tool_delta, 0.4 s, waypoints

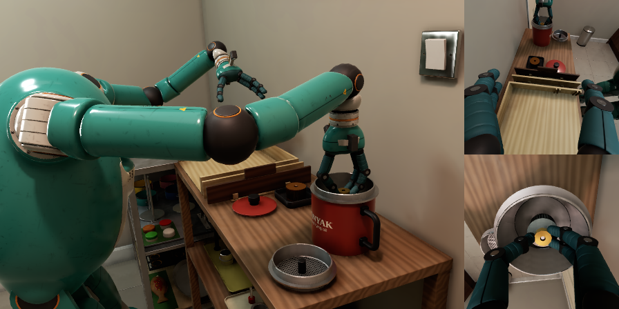R 217 352 785, 0 100 0, 97 0 24, 18, tips 0 -18 145, 12 17 146, -12 17 146. L 16 206 1242, 32 56 -76, -92 -2 -40, 126, tips 0 75 145, 12 -74 147, -12 -74 147. Camera 479, -2 31 95, 100 7 0

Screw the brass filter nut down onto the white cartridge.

R501501502500500600485t500518492i500486495m500485495 L501500500500500500500
